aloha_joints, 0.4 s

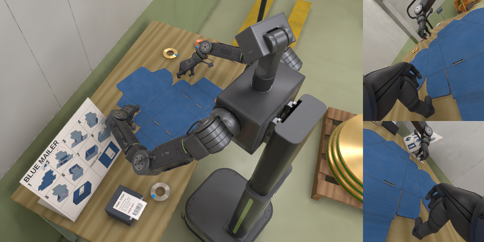R joints 31 34 -36 68 90 -57 -71, 548 -191 37, 8 19 -98, 38 90 21, 30, tips 13 10 91, 13 69 91, 5 37 63, -8 34 55, -18 33 50. L joints 33 31 -38 67 89 -57 -69, 553 163 36, 7 -19 -98, -35 91 -20, 29, tips 13 -11 91, 13 -69 91, 5 -36 63, -9 -34 56, -18 -33 50. Torso joints 810. Base. Camera -200 662 1328, 37 -41 -83, -74 -68 1
[0.574, 0.540, -0.671, 1.162, 1.545, -0.988, -1.212, 0.37, 0.013, -0.011, 0.091, 0.013, -0.069, 0.091, 0.005, -0.036, 0.063, -0.009, -0.034, 0.056, -0.018, -0.033, 0.050, 0.535, 0.596, -0.633, 1.189, 1.578, -0.986, -1.233, 0.37, 0.013, 0.010, 0.091, 0.013, 0.069, 0.091, 0.005, 0.037, 0.063, -0.008, 0.034, 0.055, -0.018, 0.033, 0.050, 0.810, 0.000, 0.000, 0.000]

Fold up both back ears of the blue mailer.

[0.571, 0.481, -0.668, 1.049, 1.555, -0.966, -1.306, 0.36, 0.013, -0.010, 0.090, 0.013, -0.069, 0.091, 0.005, -0.036, 0.063, -0.009, -0.034, 0.056, -0.017, -0.033, 0.050, 0.534, 0.535, -0.633, 1.077, 1.586, -0.967, -1.326, 0.37, 0.013, 0.010, 0.091, 0.013, 0.069, 0.091, 0.005, 0.037, 0.063, -0.008, 0.033, 0.055, -0.018, 0.033, 0.050, 0.810, 0.000, 0.000, 0.000]
